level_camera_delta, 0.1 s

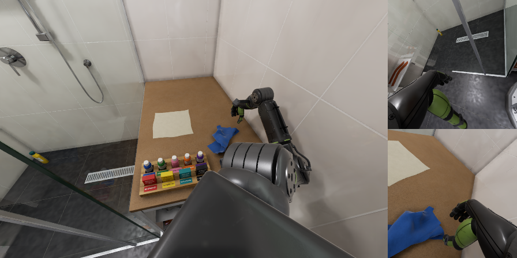R 240 474 563, 0 100 -1, -24 1 97, 47, tips 15 16 124, 21 78 125, 4 78 125, -12 78 121, -28 80 110. L -398 691 -194, 14 99 -10, 81 -17 -57, 96, tips 15 12 123, 21 -106 124, 4 -106 125, -13 -107 122, -28 -104 102. Base. Head -55 45. Camera 1415, 0 71 71, 100 0 0

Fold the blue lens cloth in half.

R521500528501497499499t500500500i500500500m500500500r500500500l500500500 L500500500 B500500500
